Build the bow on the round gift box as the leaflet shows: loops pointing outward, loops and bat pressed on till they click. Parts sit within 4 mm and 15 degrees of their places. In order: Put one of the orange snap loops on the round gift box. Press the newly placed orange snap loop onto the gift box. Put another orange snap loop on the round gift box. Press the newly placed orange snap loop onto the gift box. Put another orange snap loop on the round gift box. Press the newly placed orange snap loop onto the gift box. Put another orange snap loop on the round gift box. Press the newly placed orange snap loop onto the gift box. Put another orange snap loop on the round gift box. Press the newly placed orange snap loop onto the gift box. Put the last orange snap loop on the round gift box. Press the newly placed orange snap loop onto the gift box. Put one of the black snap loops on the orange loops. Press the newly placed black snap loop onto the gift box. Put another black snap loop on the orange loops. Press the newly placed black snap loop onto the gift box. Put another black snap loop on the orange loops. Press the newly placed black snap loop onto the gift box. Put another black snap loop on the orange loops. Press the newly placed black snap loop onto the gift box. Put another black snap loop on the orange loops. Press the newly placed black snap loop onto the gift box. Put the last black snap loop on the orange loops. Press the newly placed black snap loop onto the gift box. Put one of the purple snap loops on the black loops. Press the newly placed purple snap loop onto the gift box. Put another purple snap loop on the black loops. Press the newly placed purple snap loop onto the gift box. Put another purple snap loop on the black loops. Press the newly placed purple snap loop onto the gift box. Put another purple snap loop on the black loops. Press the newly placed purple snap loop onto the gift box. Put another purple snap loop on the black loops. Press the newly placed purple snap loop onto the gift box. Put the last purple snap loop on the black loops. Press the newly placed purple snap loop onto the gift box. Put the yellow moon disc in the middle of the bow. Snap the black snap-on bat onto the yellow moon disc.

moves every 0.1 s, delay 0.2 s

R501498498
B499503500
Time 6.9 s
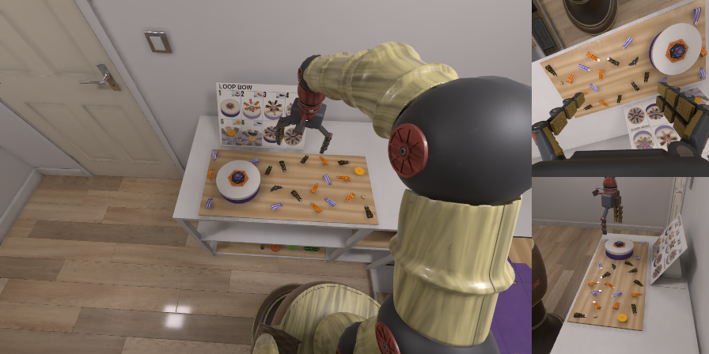C559 R532655375500600499406500533132e545537282

B498510500
B496520500
B494530500
B492539500
B491545500
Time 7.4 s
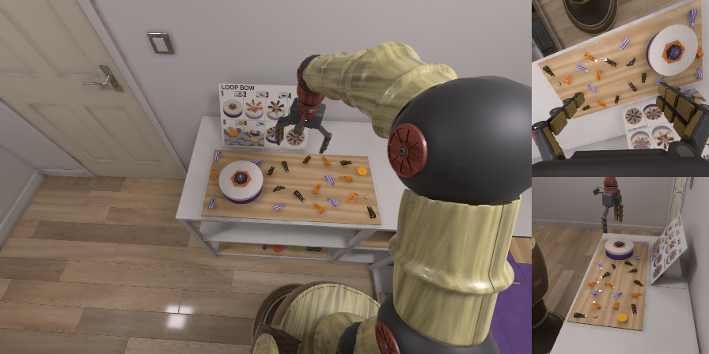C559 R531655375500600499406500533132e545537282

B491549500
B491550500
B490549500
B491546500
R502498498 B492540501
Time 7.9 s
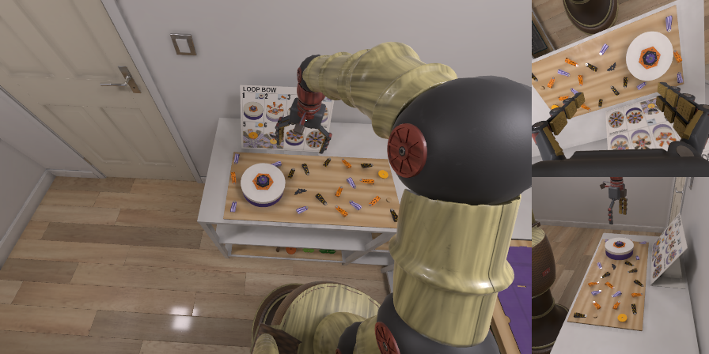C559 R532655375500600499406500533132e548537282

B494533501
B495523500
B497513500
hold
hold
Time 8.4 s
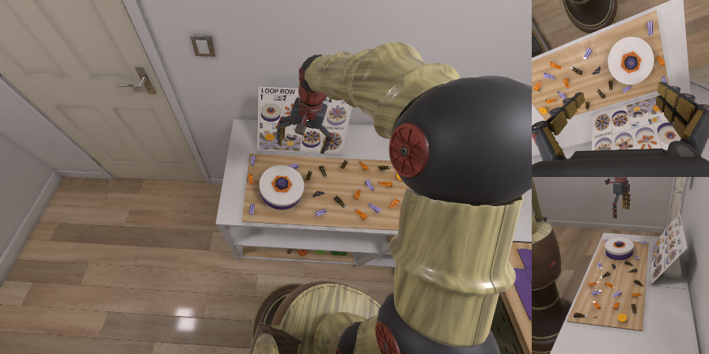C559 R533655375500600499406501534132e547537282

hold
hold
hold
R499500498
R501506498e500510504
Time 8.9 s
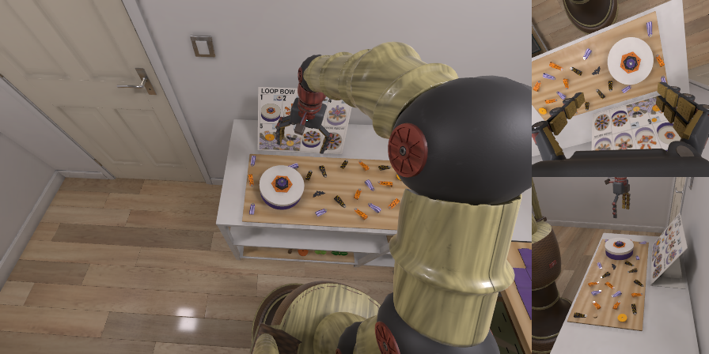C559 R532656375500600499406500533132e545537282

R502514498e500519504
R502522498e499526505
R501525499e499527506
R501526499e499527507
R500524499e499525506
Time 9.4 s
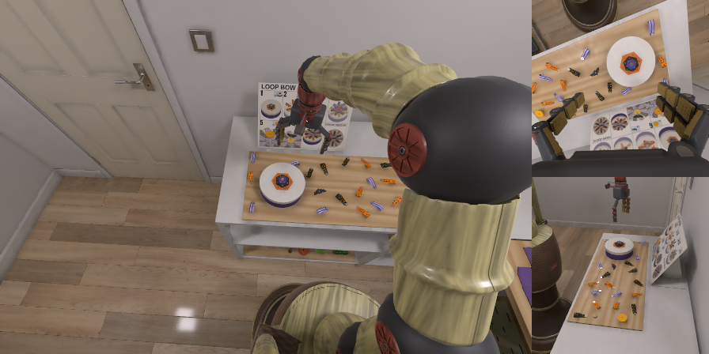C559 R532656375500600499406500533132e545536283

R501519499e499523504
R501517498e499523503
R501517498e499524503
R500515498e499523503
R500509499e499517503
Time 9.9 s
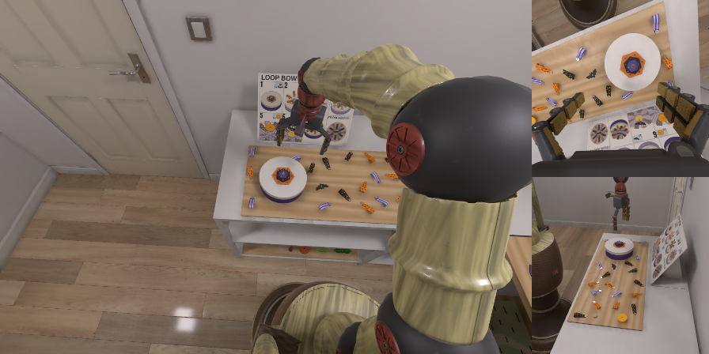C559 R532657375500600499406500533132e545536283

hold
hold
hold
hold
R502499499500501500460
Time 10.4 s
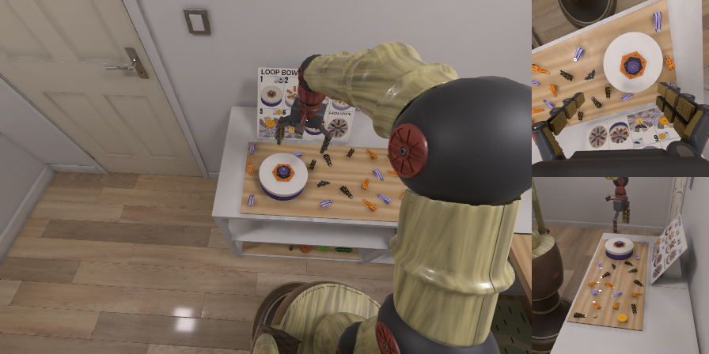C559 R532655375500600499406500533132e545537282

R511502499500504500460
R522506499500508500460
R534512499500513500500
R542515500501516500460
R547517500500518500460
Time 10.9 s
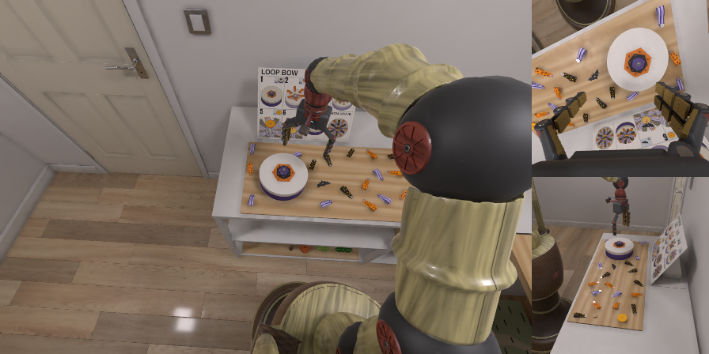C559 R540658375500600499410500543119e548538284

R549518500500519500460
R550518500500519499460
R550518501501519499460
R550517501501520499460
R551518500500520499460
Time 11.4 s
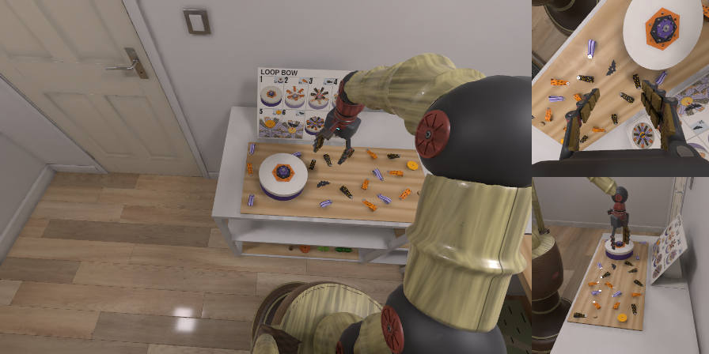C559 R562667376499600499427500568078e555540287

R551518500500519499467
R551518501501519499500
R550518501501520499500
R550517501501520499500
R550518500500520499500
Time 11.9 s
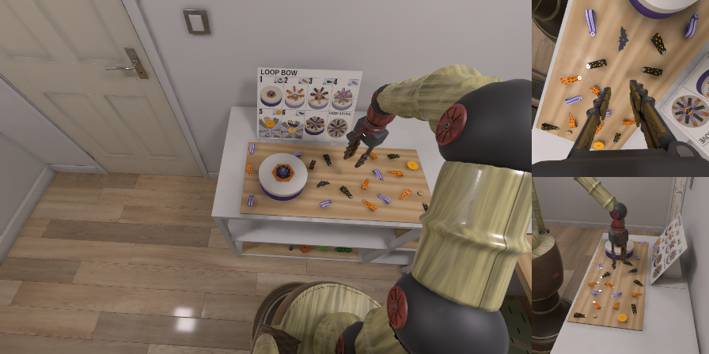C559 R587678377499600500455500589033e566546293

R551518500500519499500
R551518501501519499500
R550517501501520499500
R550517501501520499500
R549517501500519499500
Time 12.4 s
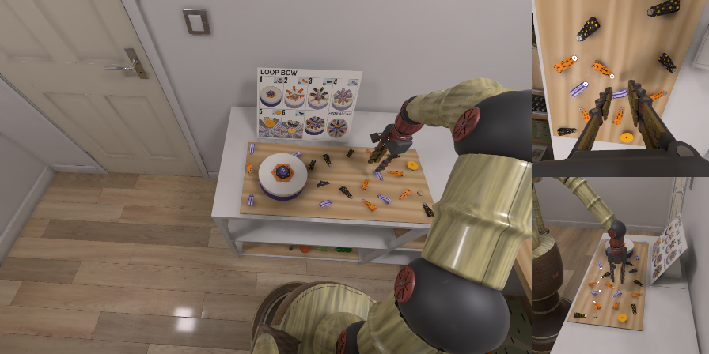C559 R615689378499600500493500600031e582556300

R544516501500517500500
R537513500501515500500
R527509499501511499500
R517504499501507499500
R508501500500503499500
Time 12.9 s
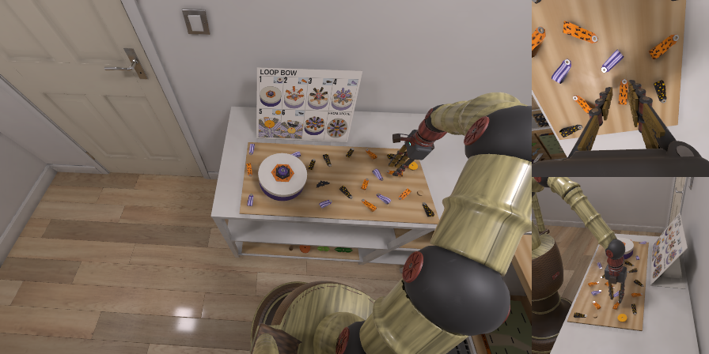C559 R636697378499600500521500598031e593565304

R502499500500501499500
hold
hold
hold
hold
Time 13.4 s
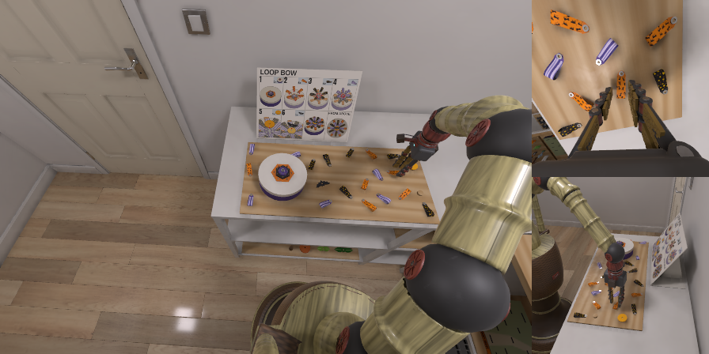C559 R638698378500600500524500597031e595566305

R499498499
R499497499
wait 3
R499506500500503500500
R498512501500505500500
R498514500500504500500
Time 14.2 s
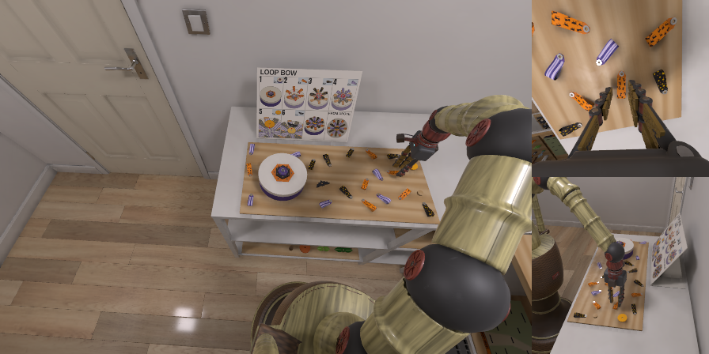C559 R638697379500600500524500597031e594566305

R500509500
R500504499
hold
hold
R499499499500500500481
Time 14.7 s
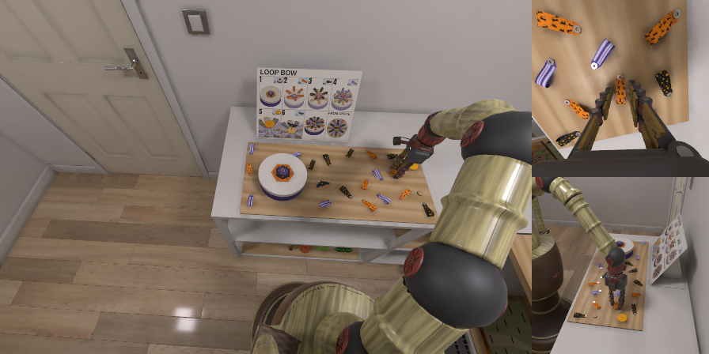C559 R638703379500600500529500596031e595569306

hold
hold
hold
hold
hold
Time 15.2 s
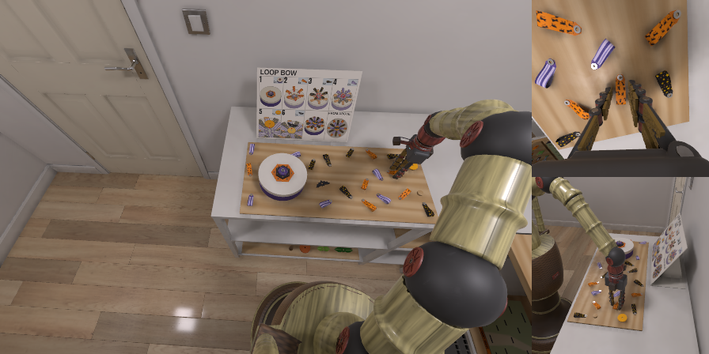C559 R637703379500600500529500596031e595569307

hold
hold
R500498499
R500498499500500500492
hold
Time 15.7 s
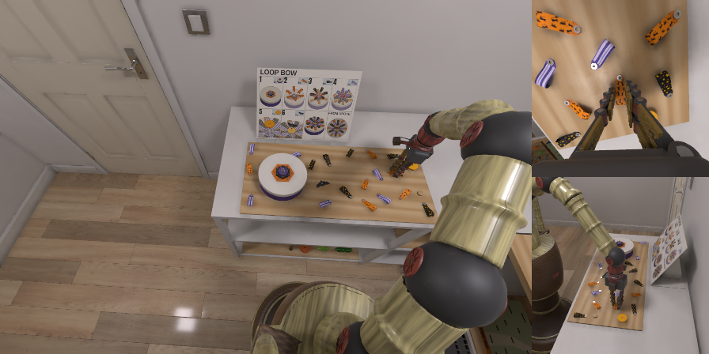C559 R637703379500600500529500596018e595569307

hold
hold
hold
hold
R498487499501500500504
R494475498
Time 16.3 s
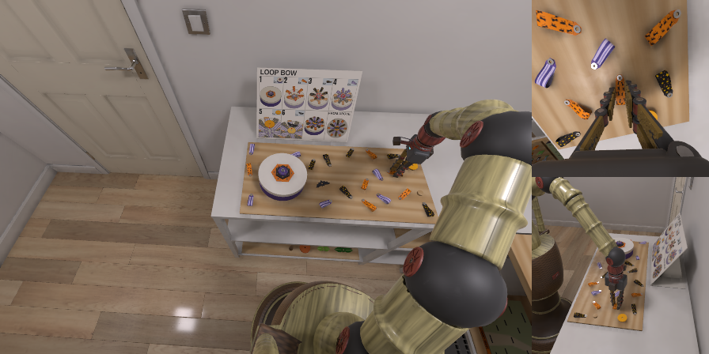C559 R638703379500600500529500596017e595569307

R483465497500499500500
R471464496499497500500
R460466496500497500500
R453470496500497500500
R449474495499497501500
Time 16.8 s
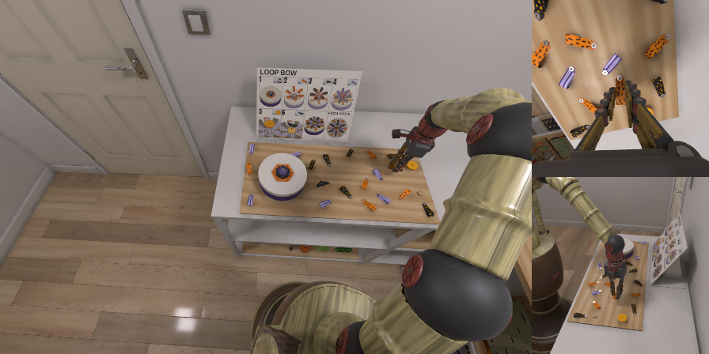C559 R629690378500600500526499596017e590561302

R447477495499496501500
R447480494500496501500
R446481494500497501500
R446482494500497501500
R446484494499497501500
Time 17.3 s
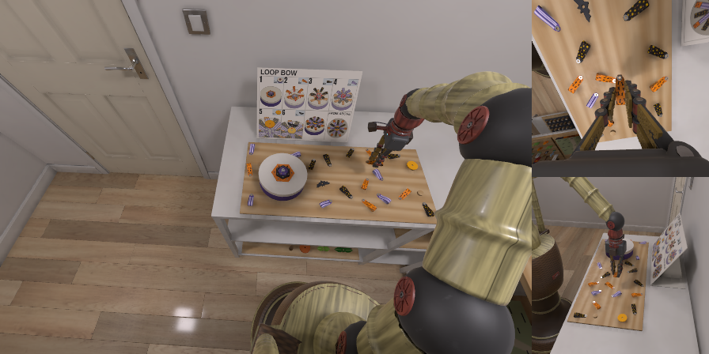C559 R603678376501600501521499598017e575549295

R446487494499496501500
R445488494500496501500
R445489494500497501500
R445490494500497501500
R445493494500497501500
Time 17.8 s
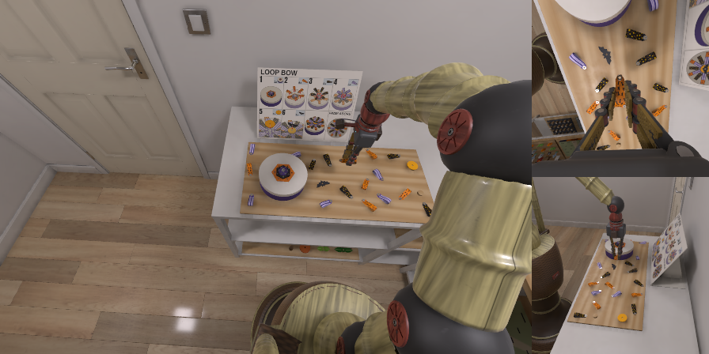C559 R573671373501600500514500599017e560541287

R445496494500496501500
R445500494500496501500
R446506494500497501500
R453516495500497501500
R464524496500497501500
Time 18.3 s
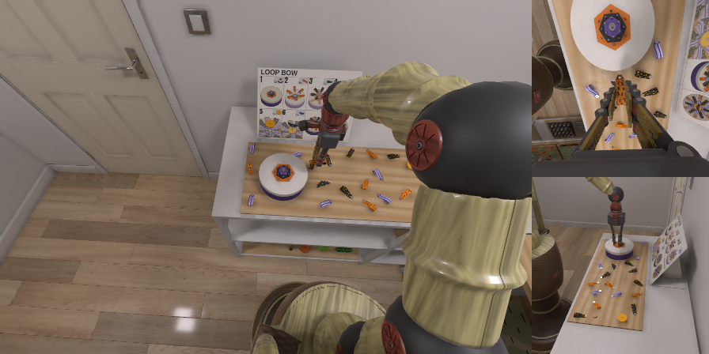C559 R544671371501600500508500600017e549540285

R480527497
R492522498
R499514499
R501505499
R501500499
